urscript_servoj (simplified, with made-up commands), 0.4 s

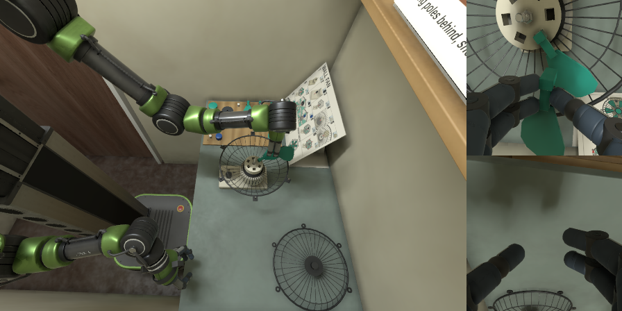R joints -10 -27 125 -40 -79 -83, 374 -240 107, 34 7 -94, -20 98 -1, 34, tips 0 -26 146, 12 25 146, -12 25 147. L joints -11 34 76 -34 -106 -98, 659 148 214, 1 -13 -99, 15 98 -13, 6, tips 0 13 145, 12 -11 147, -12 -10 147. Torso joints 717. Base. Camera 521 -272 877, -1 51 -86, 100 3 0
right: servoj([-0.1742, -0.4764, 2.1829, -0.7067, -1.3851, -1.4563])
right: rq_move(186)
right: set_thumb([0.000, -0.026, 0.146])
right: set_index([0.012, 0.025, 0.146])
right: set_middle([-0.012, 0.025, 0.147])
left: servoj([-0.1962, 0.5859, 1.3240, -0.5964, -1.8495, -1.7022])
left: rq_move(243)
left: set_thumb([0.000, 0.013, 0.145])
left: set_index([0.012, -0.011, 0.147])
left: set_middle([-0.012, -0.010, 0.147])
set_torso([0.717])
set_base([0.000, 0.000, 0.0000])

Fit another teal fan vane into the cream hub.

right: servoj([-0.1744, -0.4747, 2.1812, -0.7067, -1.3855, -1.4565])
right: set_thumb([0.000, -0.027, 0.145])
left: servoj([-0.2798, 0.4880, 1.4063, -0.5662, -1.7351, -1.8963])
left: rq_move(255)
left: set_thumb([0.000, 0.002, 0.141])
left: set_index([0.012, -0.001, 0.143])
left: set_middle([-0.012, -0.003, 0.143])
set_base([0.000, 0.000, -0.0002])
